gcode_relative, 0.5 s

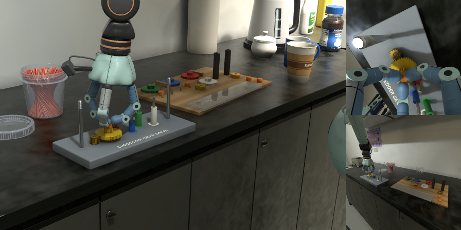R 332 456 52, 3 11 -99, 65 -76 -7, 10, tips 0 -12 132, 12 5 132, -12 6 131. Base. Camera -505 1048 447, 69 -64 -34, -67 -74 3

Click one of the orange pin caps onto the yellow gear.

G91 G1 X0.1 Y0.5 Z-15.7 A0.0 B0.0 C0.0 S0.0
M100 (thumb) 0.0 -0.5 1.0
M100 (index) 1.4 -0.5 1.5
